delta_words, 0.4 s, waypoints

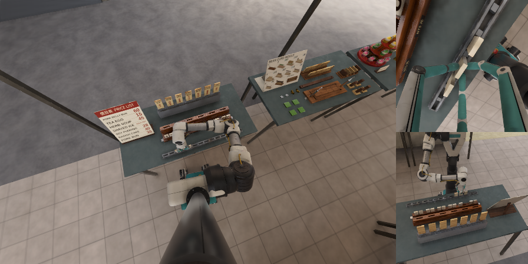R -129 1101 275, 0 100 0, 33 0 -94, 15, tips 0 -13 200, 12 8 200, -12 8 200. Base. Camera 1158, 0 93 36, 100 0 0

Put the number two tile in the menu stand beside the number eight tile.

R up 18 away 1 close 15t500505499i497494499m502496499 B500500500
